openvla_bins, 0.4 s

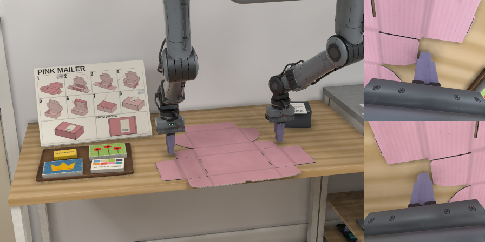R 357 61 2032, 3 93 37, -98 10 -19, 0. L -39 102 1956, 3 93 36, -98 10 -19, 0. Base. Camera 1585, -2 -93 -37

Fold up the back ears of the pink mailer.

128 136 131 128 128 128 1 127 137 132 128 128 128 1 128 128 128
